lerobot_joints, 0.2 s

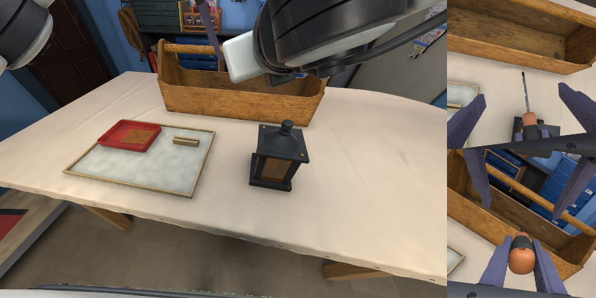R joints 150 17 -116 122 -110 69 89, 512 -48 305, 91 0 -42, 14 -94 30, 32. L joints 115 5 -71 58 -92 95 67, 581 -20 334, 41 -23 -88, 13 -94 30, 122. Torso joints 396. Base. Camera 150 4 416, 69 4 -72, 6 -100 0
{"right_j1.pos": 150.2, "right_j2.pos": 17.5, "right_j3.pos": -116.2, "right_j4.pos": 121.7, "right_j5.pos": -109.5, "right_j6.pos": 69.3, "right_j7.pos": 89.2, "right_grip.pos": 25, "left_j1.pos": 115.1, "left_j2.pos": 5.4, "left_j3.pos": -71.4, "left_j4.pos": 57.9, "left_j5.pos": -92.0, "left_j6.pos": 95.3, "left_j7.pos": 67.2, "left_grip.pos": 95, "t1.pos": 396.1, "forward.pos": 0.0, "left.pos": 0.0, "turn_left.pos": 0.0}

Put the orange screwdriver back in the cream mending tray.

{"right_j1.pos": 148.9, "right_j2.pos": 17.9, "right_j3.pos": -115.3, "right_j4.pos": 122.0, "right_j5.pos": -110.9, "right_j6.pos": 70.5, "right_j7.pos": 89.0, "right_grip.pos": 0, "left_j1.pos": 115.0, "left_j2.pos": 4.6, "left_j3.pos": -71.5, "left_j4.pos": 57.2, "left_j5.pos": -92.2, "left_j6.pos": 94.7, "left_j7.pos": 67.7, "left_grip.pos": 95, "t1.pos": 396.8, "forward.pos": -0.1, "left.pos": 0.0, "turn_left.pos": 0.0}
